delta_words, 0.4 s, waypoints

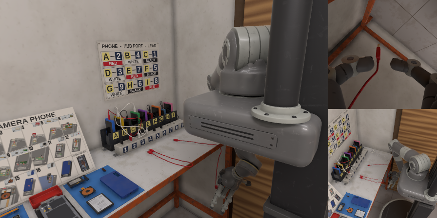R 269 725 950, -35 79 51, -30 42 -85, 26, tips 0 -26 158, 30 125 157, 0 24 160, -30 125 157. Base. Camera 1267, -1 27 96, 100 4 0

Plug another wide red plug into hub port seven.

R left 8 down 11 away 16 ccw 6 tipright 1 open 1t500500500i500500500m500501500r500500500
